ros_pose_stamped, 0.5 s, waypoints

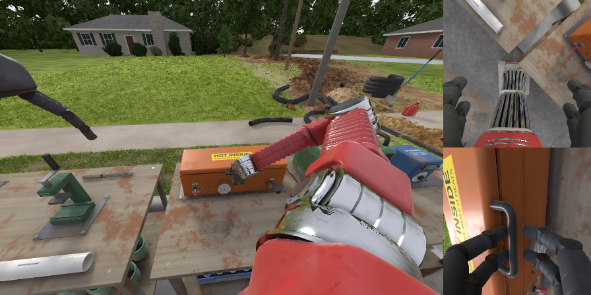R 358 -540 182, 44 -45 -78, -55 55 -63, 18, tips 18 -19 146, 18 15 146, -18 15 146, -18 -16 147. L 471 -32 566, 0 0 -100, 0 -100 0, 126, tips 18 74 147, 18 -74 147, -18 -74 147, -18 74 147. Camera 70 -69 713, 53 -64 -55, -77 -63 0
right_pose: {position: {x: 0.3584, y: -0.5404, z: 0.1825}, orientation: {x: -0.361, y: 0.870, z: -0.309, w: 0.126}}
right_gripper: {position: 0.0181}
right_thumb: {thumb_x: 0.0184, thumb_y: -0.0195, thumb_z: 0.1463}
right_index: {index_x: 0.0184, index_y: 0.0146, index_z: 0.1464}
right_middle: {middle_x: -0.0184, middle_y: 0.0150, middle_z: 0.1462}
right_ring: {ring_x: -0.0184, ring_y: -0.0164, ring_z: 0.1469}
left_pose: {position: {x: 0.4706, y: -0.0315, z: 0.5663}, orientation: {x: -1.000, y: 0.000, z: 0.001, w: 0.000}}
left_gripper: {position: 0.1261}
left_thumb: {thumb_x: 0.0184, thumb_y: 0.0740, thumb_z: 0.1466}
left_index: {index_x: 0.0184, index_y: -0.0740, index_z: 0.1466}
left_middle: {middle_x: -0.0184, middle_y: -0.0740, middle_z: 0.1466}
left_ring: {ring_x: -0.0184, ring_y: 0.0741, ring_z: 0.1465}

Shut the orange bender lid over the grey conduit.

right_pose: {position: {x: 0.3385, y: -0.5202, z: 0.2163}, orientation: {x: -0.361, y: 0.871, z: -0.310, w: 0.126}}
right_gripper: {position: 0.0590}
right_thumb: {thumb_x: 0.0184, thumb_y: -0.0401, thumb_z: 0.1463}
right_index: {index_x: 0.0184, index_y: 0.0375, index_z: 0.1464}
right_middle: {middle_x: -0.0184, middle_y: 0.0377, middle_z: 0.1463}
right_ring: {ring_x: -0.0184, ring_y: -0.0381, ring_z: 0.1467}
left_pose: {position: {x: 0.4704, y: -0.0314, z: 0.5664}, orientation: {x: -1.000, y: 0.000, z: 0.000, w: 0.000}}
